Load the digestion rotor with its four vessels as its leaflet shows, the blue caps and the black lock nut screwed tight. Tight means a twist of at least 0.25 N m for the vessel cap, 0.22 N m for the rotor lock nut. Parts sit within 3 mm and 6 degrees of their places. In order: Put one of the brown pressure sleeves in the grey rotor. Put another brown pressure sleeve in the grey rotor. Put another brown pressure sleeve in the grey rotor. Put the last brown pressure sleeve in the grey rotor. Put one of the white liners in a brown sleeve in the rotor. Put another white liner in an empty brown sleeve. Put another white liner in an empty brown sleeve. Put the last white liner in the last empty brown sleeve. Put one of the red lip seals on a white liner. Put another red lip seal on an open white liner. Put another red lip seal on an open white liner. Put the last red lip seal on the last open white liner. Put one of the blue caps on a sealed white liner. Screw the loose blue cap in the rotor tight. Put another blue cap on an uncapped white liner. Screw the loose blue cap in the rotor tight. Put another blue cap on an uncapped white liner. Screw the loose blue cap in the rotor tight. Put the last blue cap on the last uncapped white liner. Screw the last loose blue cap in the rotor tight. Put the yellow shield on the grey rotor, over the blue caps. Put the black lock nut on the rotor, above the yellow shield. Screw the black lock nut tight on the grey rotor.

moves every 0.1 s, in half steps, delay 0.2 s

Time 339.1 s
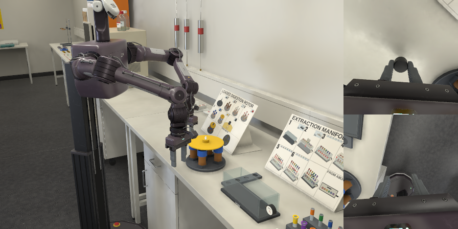C519 R503661572500600500433500426053e436559569 L521684708500600499578499438033e502580771

L535440419500452500500
L532444417500452500500
L527448415500450500500e526472409
L522452410500450500500e522454397
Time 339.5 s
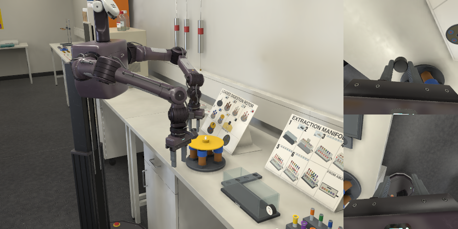C519 R504661572500600500433500426053e436559569 L529671691500600500596500471033e508577757

L521456409500450500500e514450394
L519460405499450498500e501452392
L519464405499450498500e493460389
L519468410499454498500e484484394
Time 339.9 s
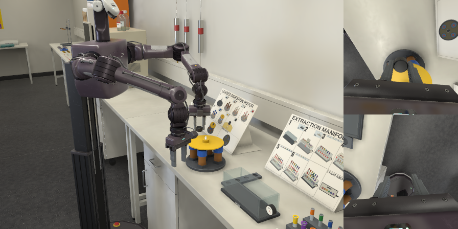C519 R503661572500600500433500426053e435559569 L534662670500600500600500509033e510566735

L518482419499460498500e479510401
L512496440500472500500e482518420
L507510465
L500518487
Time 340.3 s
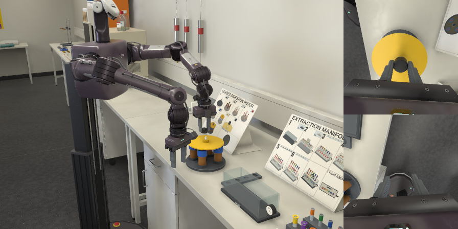C519 R503661571500600500433500426053e435559569 L539657652500600501593500537033e507565715

L499508498
hold
hold
L496498504500498500500
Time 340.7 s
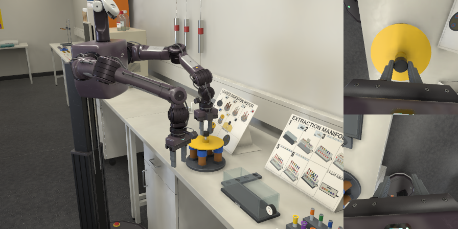C519 R503661572500600500433500426053e435559569 L539660650500600500593500538033e506566712

hold
hold
L498500505
L498502505
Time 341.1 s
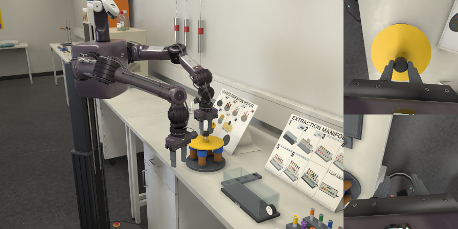C519 R503661571500600500433500426053e435559569 L539660650500600501592500539033e506566712

L498504505
L496508504
L496512504
L497514504
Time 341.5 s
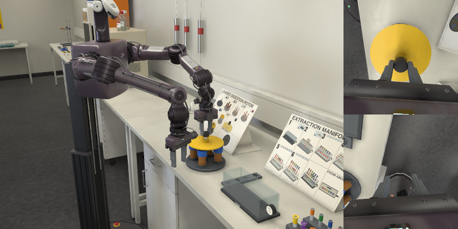C519 R503661572500600500433500426053e435559569 L539661650500600501592500539033e506567712

L497510504
L497504504
hold
hold
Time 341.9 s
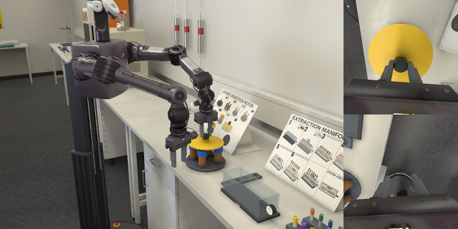C519 R503661572500600500433500426053e435559569 L539663650500600501592500539033e506569712

L497502504500522500500
L497502504500550500500
L497502504500576500500
L497502504500596500500
L497502504498606501500e493476486
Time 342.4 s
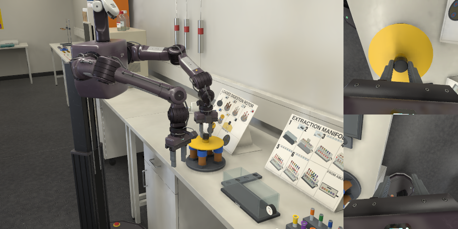C519 R503661572500600500433500426053e435559569 L539663650500600501600500506033e505567711

L497502504500608500500
L497502504500608500500
L497502504500608500500e494496487
L497502504500608500500e499506494
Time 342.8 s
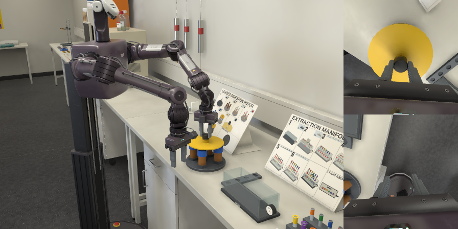C519 R503661572500600500433500426053e435559569 L539663650500600500574500433033e504561709

L497502504500608500500e500508496
L497502504500608500500e499508494
L497502504500608500500e499508494
L497502504500606500500e499506494
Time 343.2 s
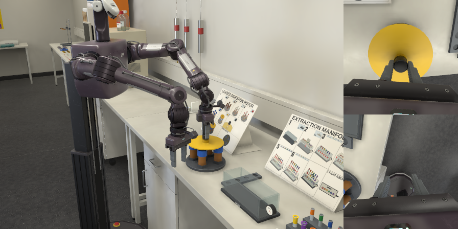C519 R503661572500600500433500426053e436559569 L539664650500600500491500400033e504561709

L496502502500606500500e495504489
L496502502500608500500e495506489
L496502502500608500500e499510494
L497502504500606500500e499512494
